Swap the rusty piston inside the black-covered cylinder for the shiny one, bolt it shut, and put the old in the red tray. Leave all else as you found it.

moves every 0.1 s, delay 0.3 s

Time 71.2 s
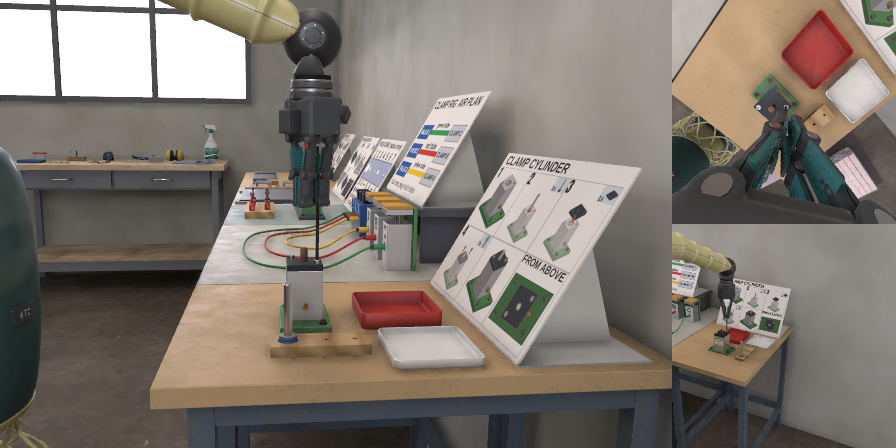C509 R491524478500600500555500417004e377429471

hold
hold
R501501500500489500500
R501501499500477500500
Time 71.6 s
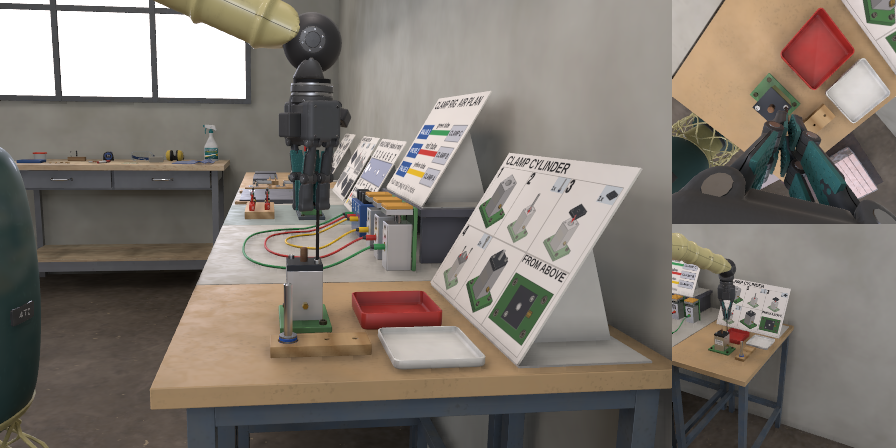C509 R491525478500600500555500417004e377429471

R503501497501464500500e509496463
R504501497501454500500
R505502497501447501500e516500447
R505502499501442500500e519503443
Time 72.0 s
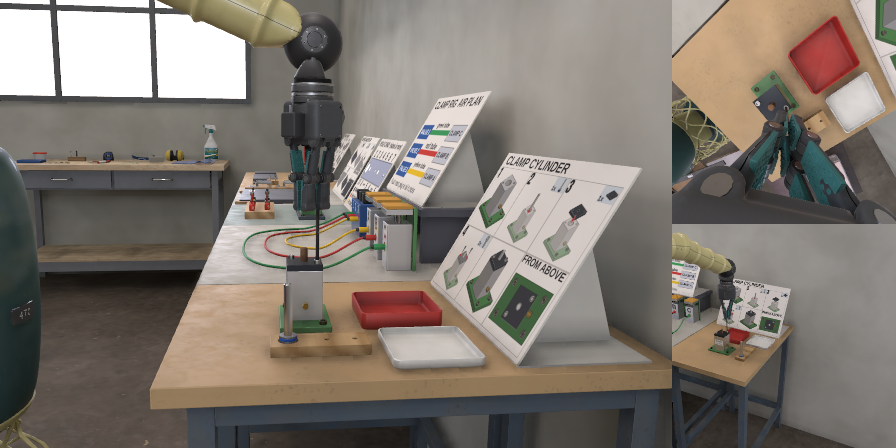C509 R492525478500600499579500438004e379428463

R506502500501441500500e520507444
R505502501501441501500e521510447
R505502503501441501500e522514450
R505502504502441501500e523516452
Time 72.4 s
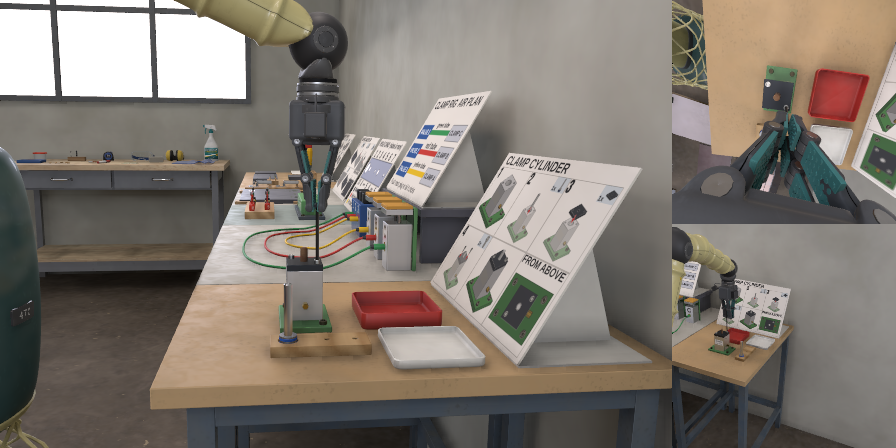C509 R494524477500600499596500527005e386429441

R504502505502441501500e524519455
R502502505501441501500e524520459
R501502506501441501500e523522462
R500502506501440501500e523524465
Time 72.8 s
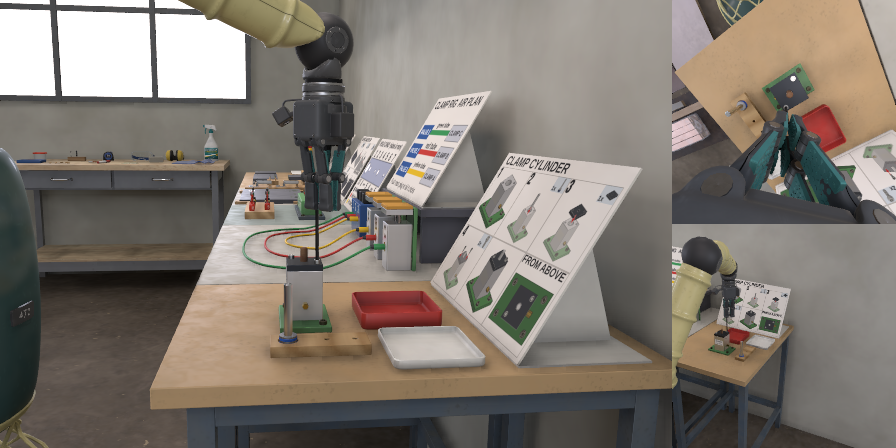C509 R496524478500600499550500587004e394435422

R499502505501441501500e522524468
R497502505501441501500e520524471
R496502505501441501500e519525473
R495502504501441501500e519525475
